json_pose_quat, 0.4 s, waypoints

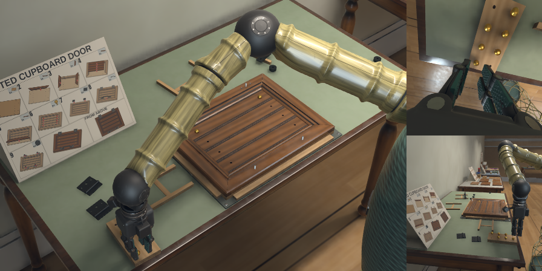R 712 228 71, 0 0 -100, -51 -86 0, 28. Base. Camera 200 982 1361, 29 -65 -70, -91 -41 1
{"arm": {"position": [0.712, 0.228, 0.071], "rotation": [0.001, -0.964, 0.264, 0.001], "gripper": 0.028}, "base": [0.000, 0.000, 0.000]}

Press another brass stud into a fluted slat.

{"arm": {"position": [0.713, 0.227, 0.067], "rotation": [0.002, -0.964, 0.264, 0.000]}}
